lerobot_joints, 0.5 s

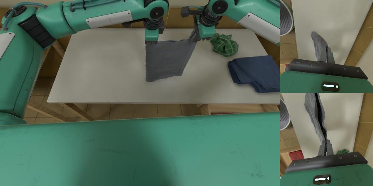R joints 75 56 -68 117 71 -92 -35, 579 -267 1137, 32 1 -95, 94 5 33, 5. L joints 85 10 -82 99 67 -96 172, 573 -72 1136, 32 -2 -95, 94 -7 32, 4. Torso joints 753. Base. Head -3 63. Camera 120 -5 1523, 45 -2 -89, -5 -100 0
{"right_j1.pos": 75.2, "right_j2.pos": 55.7, "right_j3.pos": -68.0, "right_j4.pos": 117.3, "right_j5.pos": 70.9, "right_j6.pos": -91.6, "right_j7.pos": -35.4, "right_grip.pos": 4, "left_j1.pos": 85.4, "left_j2.pos": 10.0, "left_j3.pos": -81.6, "left_j4.pos": 98.6, "left_j5.pos": 67.4, "left_j6.pos": -95.6, "left_j7.pos": 171.7, "left_grip.pos": 4, "t1.pos": 752.9, "forward.pos": 0.0, "left.pos": 0.0, "turn_left.pos": 0.0, "pan.pos": -3.0, "tilt.pos": 63.0}

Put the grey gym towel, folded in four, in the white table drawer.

{"right_j1.pos": 75.3, "right_j2.pos": 55.7, "right_j3.pos": -68.0, "right_j4.pos": 117.2, "right_j5.pos": 70.8, "right_j6.pos": -91.7, "right_j7.pos": -35.4, "right_grip.pos": 5, "left_j1.pos": 85.4, "left_j2.pos": 10.1, "left_j3.pos": -81.6, "left_j4.pos": 98.7, "left_j5.pos": 67.4, "left_j6.pos": -95.6, "left_j7.pos": 171.7, "left_grip.pos": 4, "t1.pos": 752.9, "forward.pos": -100.3, "left.pos": -125.1, "turn_left.pos": -2.6, "pan.pos": -2.9, "tilt.pos": 62.9}
